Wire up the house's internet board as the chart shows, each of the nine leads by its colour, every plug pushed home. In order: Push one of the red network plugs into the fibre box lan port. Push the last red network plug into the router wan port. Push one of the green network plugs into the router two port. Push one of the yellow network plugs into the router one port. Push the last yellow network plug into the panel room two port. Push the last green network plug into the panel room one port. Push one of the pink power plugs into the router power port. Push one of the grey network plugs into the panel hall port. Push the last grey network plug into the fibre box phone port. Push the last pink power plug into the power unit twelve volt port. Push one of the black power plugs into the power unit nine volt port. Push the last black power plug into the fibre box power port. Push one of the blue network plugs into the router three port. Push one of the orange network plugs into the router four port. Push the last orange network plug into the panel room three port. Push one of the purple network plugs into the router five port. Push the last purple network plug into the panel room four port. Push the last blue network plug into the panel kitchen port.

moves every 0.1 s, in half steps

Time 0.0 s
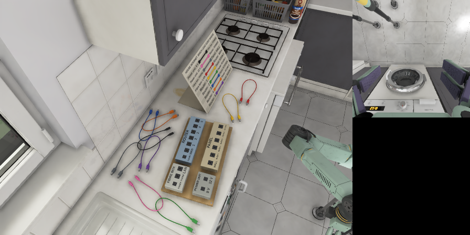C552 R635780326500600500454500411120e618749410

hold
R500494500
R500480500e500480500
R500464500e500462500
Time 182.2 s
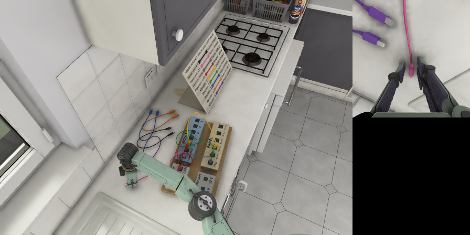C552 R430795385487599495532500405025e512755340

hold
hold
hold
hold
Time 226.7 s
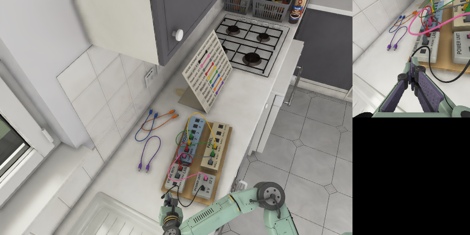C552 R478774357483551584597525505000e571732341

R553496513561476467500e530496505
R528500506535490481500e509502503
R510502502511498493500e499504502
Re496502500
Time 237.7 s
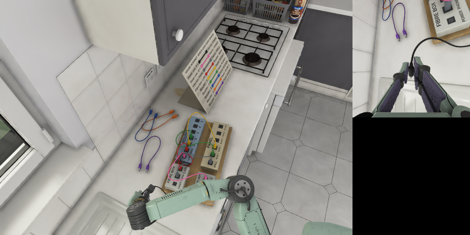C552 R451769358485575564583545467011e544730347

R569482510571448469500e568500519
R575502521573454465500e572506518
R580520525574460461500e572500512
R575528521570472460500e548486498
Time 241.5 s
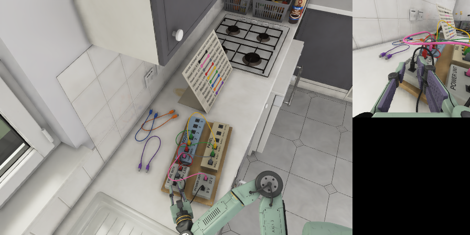C552 R484779367477525594597496525026e573734352

R473478422465482455500e491500501
R440482437468462437500e481488495
R414488462478446426500e465504502
R397494484488432423500e456510503
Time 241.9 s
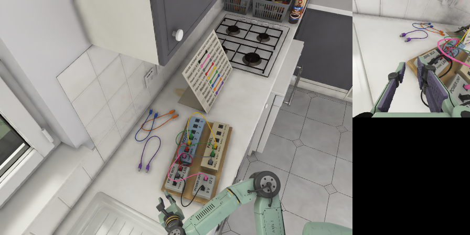C552 R471776356471555578575462555026e568734352

R393502497495426428500e452508502
R391502500500422430500e442522506
R396504498501420434500e435522502
R402506500501422439500e433508492
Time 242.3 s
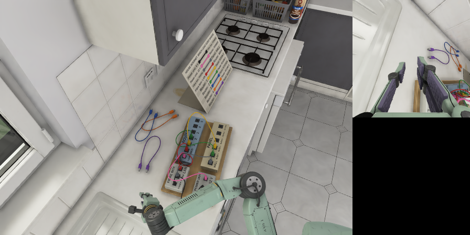C552 R448776356465574558509441580026e556737352

R408504502502424443500
R427504501501440458500
R448502502502456471500
R474502501502478488500
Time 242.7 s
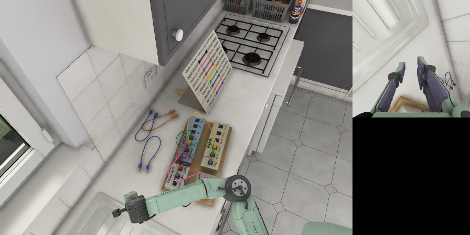C552 R435777356467583545462444574026e543737349

R491500501501492496500
R499500502500498500500
hold
R500500500
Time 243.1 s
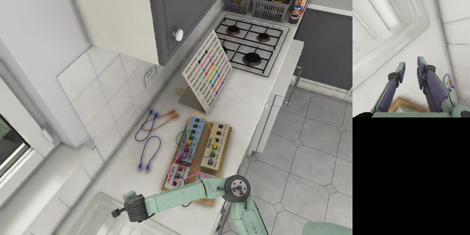C552 R435777356467583545460445573026e542737349

B499498500
B499496500
B500492500
B500489500
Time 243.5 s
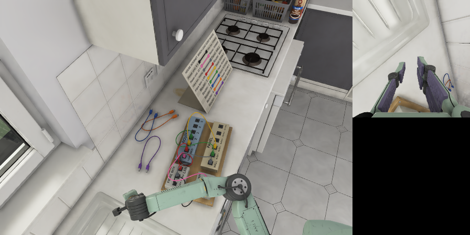C552 R435777358467583545461444573026e543737351

B500485500
B500483500
B500480500
B500476500
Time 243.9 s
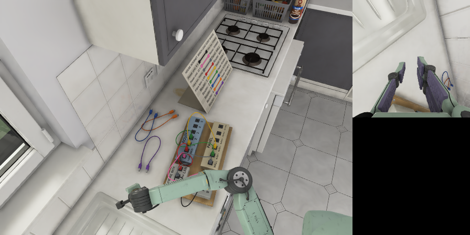C552 R438777365467583545461445573026e545737357

B500474500
B500471500
B500469500
B500466499
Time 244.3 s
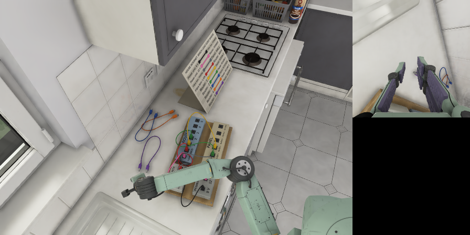C552 R442777377467583545461445573026e549737369

B500464499
B499461500
B499460500
B500458500
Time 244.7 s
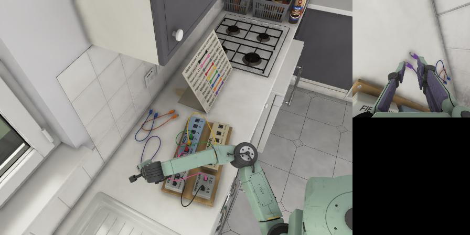C552 R448777393467583545461445573026e555737384

B500457500
B500456500
B500455499
B500454499
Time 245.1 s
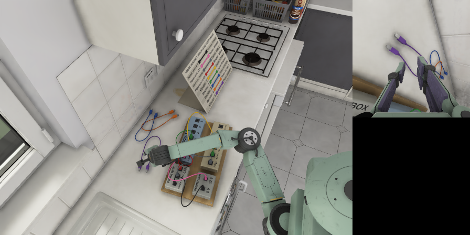C552 R454777411467583545461444573026e561737402

B500454500
B500454500
B499453500
B499454500
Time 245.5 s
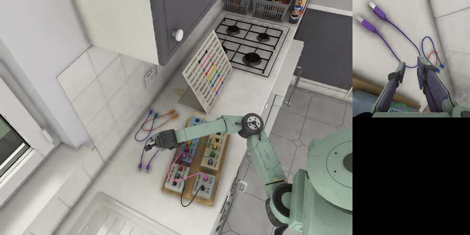C552 R461777430467583545461445573026e568737420

B500454500
B500456500
B500456500
B500457500
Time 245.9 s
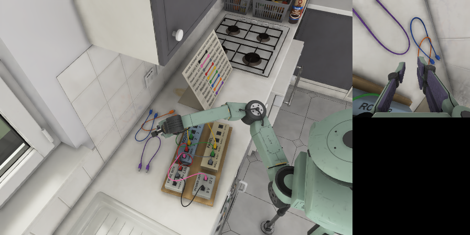C552 R467777448467583545461445573026e574737439

B500459499
B499460499
B499462500
B500464500
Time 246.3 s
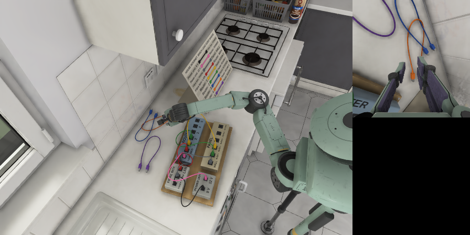C552 R473777464467583545461445574026e580737455

B500466500
B500468500
B500471500
B500473500
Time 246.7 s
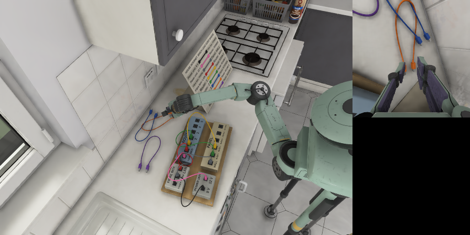C552 R478777477467583545461445574026e585737468

B500476500
B500479500
B500482499
B500485500
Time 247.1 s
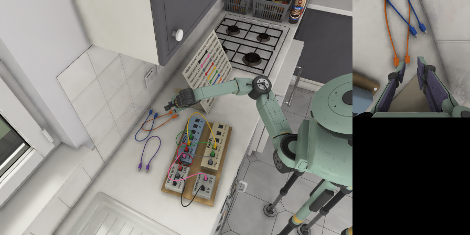C552 R481777485467583545461445574026e588737477

B500488500
B500491500
B500495500
hold
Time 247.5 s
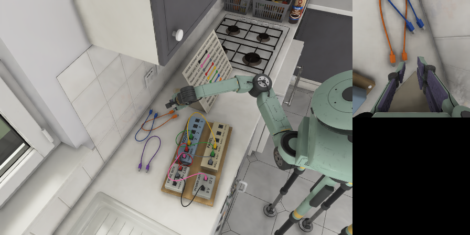C552 R482777488467583545461445574026e589737480

hold
hold
hold
hold
R480502497500484489500
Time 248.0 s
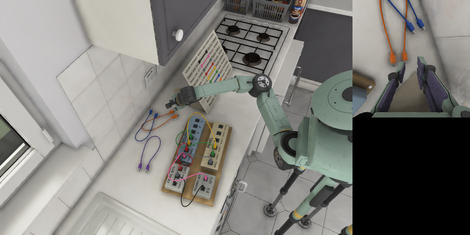C552 R482777488467583545461445574026e589737480

R455504494500464477500
R431508492503444463500
R417512493504428455500
R419514496502424454500
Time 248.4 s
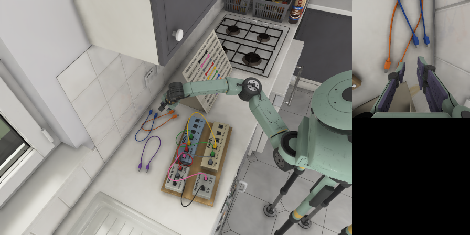C552 R469778487474590535425458551026e573739474

R428518499501426456500
R450520503500442466500
R471518504500462477500
R487512506502480488500
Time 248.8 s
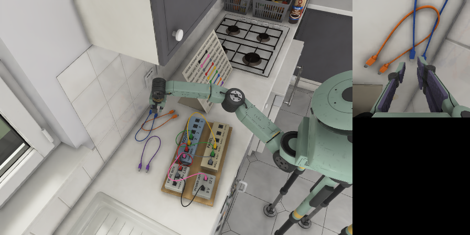C552 R458783487486596525403482514026e554743462

hold
hold
hold
R495514502500514496494
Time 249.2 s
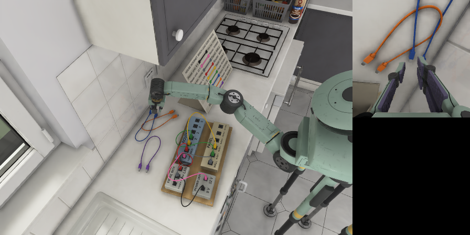C552 R457783487486596525402483511026e553743461

R492528505497528490500
R490542505496532488500
R491548507497530490500
R495542507500518494500
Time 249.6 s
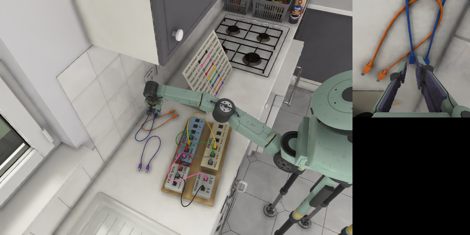C552 R455791489498597524406490531020e542748450

R497530508
R500514506
R500504500
R495502490
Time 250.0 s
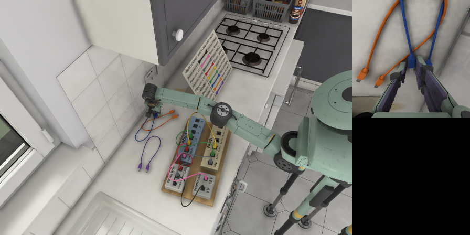C552 R455795490500597525406491534020e540750448

R492500480
R490500475
R492500476
R495500485
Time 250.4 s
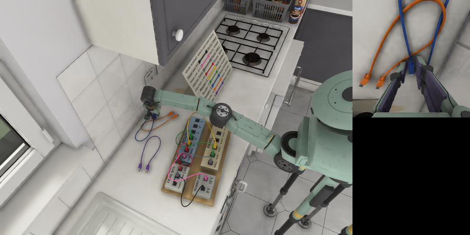C552 R453795485500597525406491534020e540750447

hold
hold
R500500500500502500480
hold
